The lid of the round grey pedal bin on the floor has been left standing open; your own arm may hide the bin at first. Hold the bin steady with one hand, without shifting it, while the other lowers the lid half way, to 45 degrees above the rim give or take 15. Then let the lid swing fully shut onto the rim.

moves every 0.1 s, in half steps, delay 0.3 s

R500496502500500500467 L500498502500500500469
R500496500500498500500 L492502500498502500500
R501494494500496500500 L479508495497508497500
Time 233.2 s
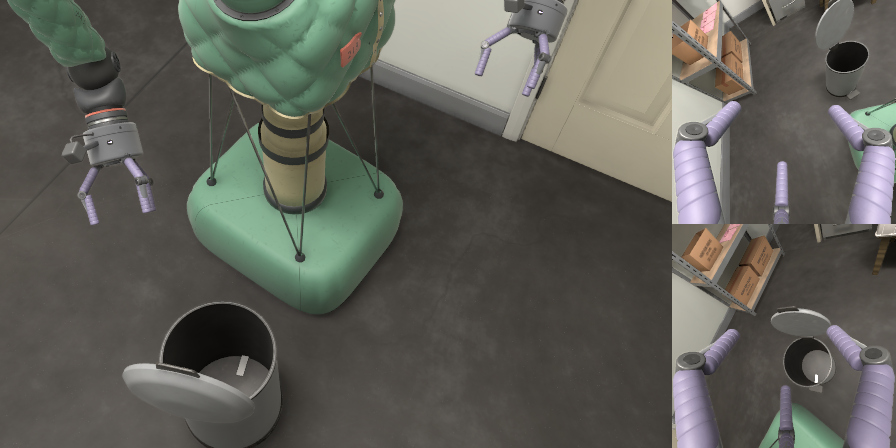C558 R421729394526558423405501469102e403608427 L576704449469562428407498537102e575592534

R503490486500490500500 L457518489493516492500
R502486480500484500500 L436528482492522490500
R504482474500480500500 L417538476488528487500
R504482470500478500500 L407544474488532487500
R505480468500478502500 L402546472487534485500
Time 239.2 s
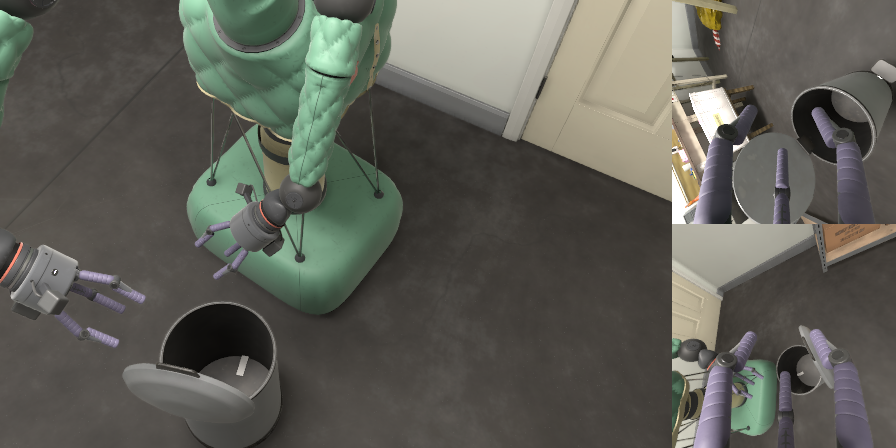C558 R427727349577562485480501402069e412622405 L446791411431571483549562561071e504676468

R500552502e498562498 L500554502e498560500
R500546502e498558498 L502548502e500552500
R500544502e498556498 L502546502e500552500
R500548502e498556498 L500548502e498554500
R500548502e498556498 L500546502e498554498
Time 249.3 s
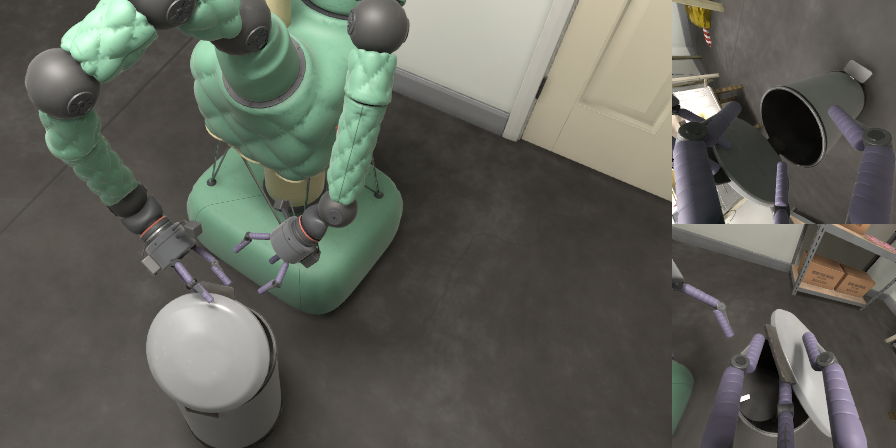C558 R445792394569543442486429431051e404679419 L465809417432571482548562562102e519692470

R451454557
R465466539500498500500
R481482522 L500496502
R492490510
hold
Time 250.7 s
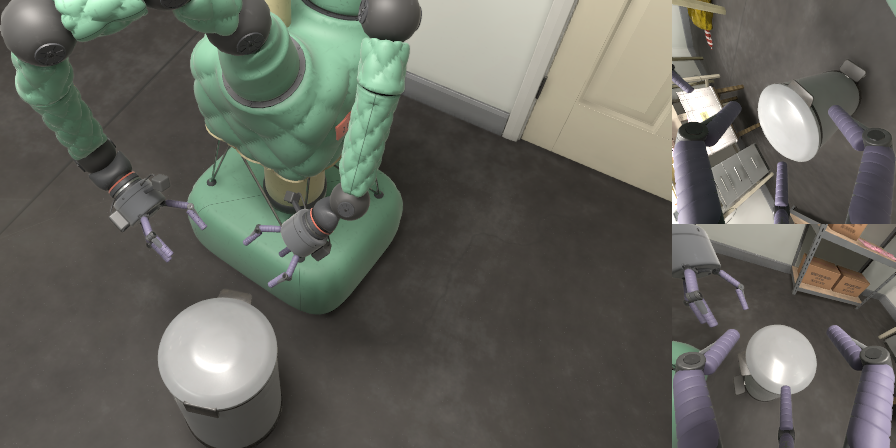C558 R432780409569544442486429431102e396667433 L469805418431571483549562562102e524687472

done
